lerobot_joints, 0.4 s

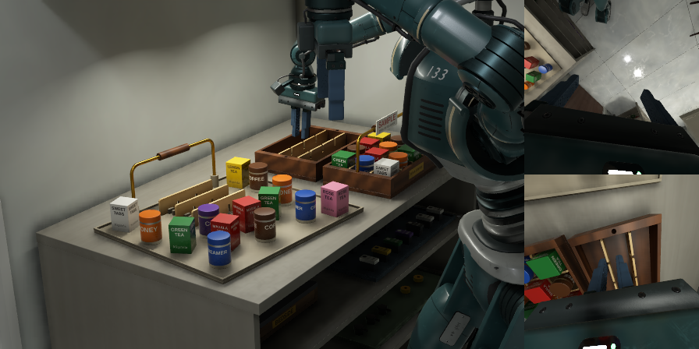R joints 44 107 -67 94 -81 64 -62, 286 -618 108, 5 -4 -100, 77 -64 7, 17. L joints 148 57 -107 106 -51 111 -128, 334 269 437, 0 0 -100, 0 100 0, 110. Torso joints 434. Base. Camera 505 1489 776, -5 -94 -35, -100 7 -3
{"right_j1.pos": 43.7, "right_j2.pos": 106.6, "right_j3.pos": -66.8, "right_j4.pos": 94.0, "right_j5.pos": -80.7, "right_j6.pos": 64.5, "right_j7.pos": -61.6, "right_grip.pos": 15, "left_j1.pos": 147.9, "left_j2.pos": 56.5, "left_j3.pos": -107.5, "left_j4.pos": 106.2, "left_j5.pos": -50.5, "left_j6.pos": 111.4, "left_j7.pos": -127.6, "left_grip.pos": 100, "t1.pos": 433.5, "forward.pos": 0.0, "left.pos": 0.0, "turn_left.pos": 0.0}

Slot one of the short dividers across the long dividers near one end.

{"right_j1.pos": 43.2, "right_j2.pos": 96.0, "right_j3.pos": -56.7, "right_j4.pos": 99.6, "right_j5.pos": -94.9, "right_j6.pos": 70.0, "right_j7.pos": -41.6, "right_grip.pos": 15, "left_j1.pos": 147.9, "left_j2.pos": 56.5, "left_j3.pos": -107.5, "left_j4.pos": 106.2, "left_j5.pos": -50.5, "left_j6.pos": 111.3, "left_j7.pos": -127.6, "left_grip.pos": 100, "t1.pos": 433.5, "forward.pos": 0.0, "left.pos": 0.0, "turn_left.pos": 0.0}
